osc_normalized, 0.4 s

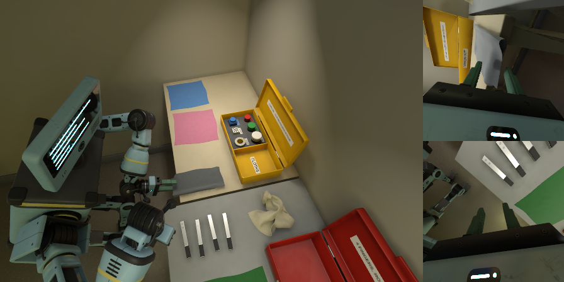R 437 -318 1003, 0 1 -100, 82 -57 -1, 40. L 473 -30 804, 93 3 -37, -37 -1 -93, 50. Base. Camera 582 -547 1793, 11 60 -80, 98 -21 -3

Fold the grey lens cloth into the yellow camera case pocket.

[0.000, 0.000, 0.000, 0.000, 0.000, 0.000, 0.28, 0.099, -0.014, 0.017, 0.002, -0.002, 0.009, 0.28, 0.000, 0.000, 0.000]
